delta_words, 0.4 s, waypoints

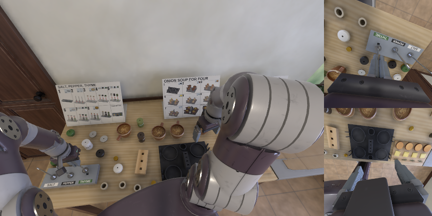R 193 531 324, 1 100 0, 92 -1 38, 94. L -415 678 252, 0 100 1, -97 0 -24, 5. Base. Head -22 48. Camera 1704, 0 74 67, 100 0 0

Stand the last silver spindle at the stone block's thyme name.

R right 0 L right 3 down 9 near 10 tipaway 0 close 5 B500500500
